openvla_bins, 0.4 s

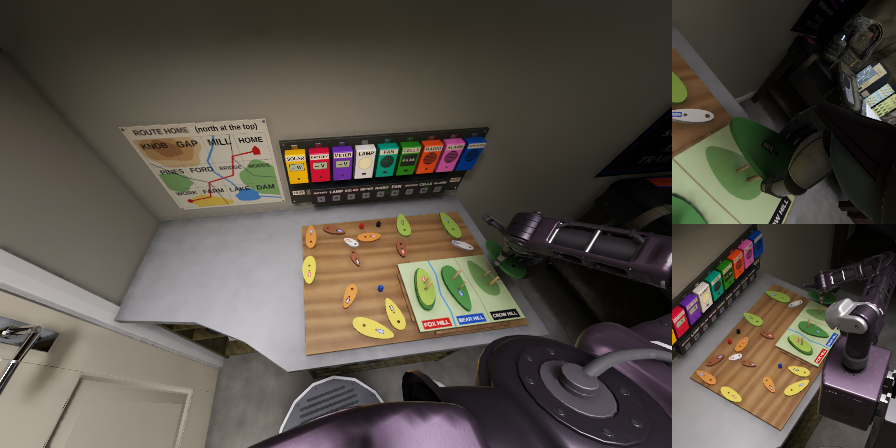R 466 93 609, 0 64 77, 94 -27 23, 51, tips 11 6 104, 18 69 105, 3 71 106, -10 71 102, -23 66 91. Base. Head -17 50. Camera 680, 0 -64 -77

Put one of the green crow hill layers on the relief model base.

127 135 136 128 130 131 116 128 128 128 128 128 128 128 128 128 128 128 128 128 128 128 128 128 128 128 128
